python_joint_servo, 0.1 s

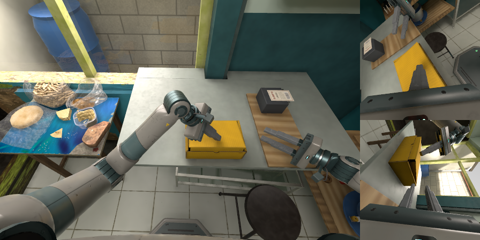R joints -15 64 -15 104 -19 33 -14, 500 -337 119, 59 79 -16, 25 1 97, 35. L joints 30 6 -45 111 -132 91 130, 483 -138 115, 4 -61 -79, -91 31 -29, 0. Torso joints 836. Base. Head 2 53. Camera 127 0 703, 60 2 -80, 3 -100 0
right.servo_j([-0.267, 1.112, -0.263, 1.811, -0.325, 0.584, -0.243])
right.gripper.move(0.035)
left.servo_j([0.528, 0.101, -0.779, 1.946, -2.310, 1.594, 2.268])
left.gripper.move(0.000)
torso.move(0.836)
base.move(0.000, 0.000, 0.000)
head.move(0.033, 0.927)

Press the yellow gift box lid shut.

right.servo_j([-0.310, 1.081, -0.122, 1.701, -0.273, 0.580, -0.300])
left.servo_j([0.496, 0.112, -0.793, 1.922, -2.333, 1.550, 2.236])
head.move(0.035, 0.924)
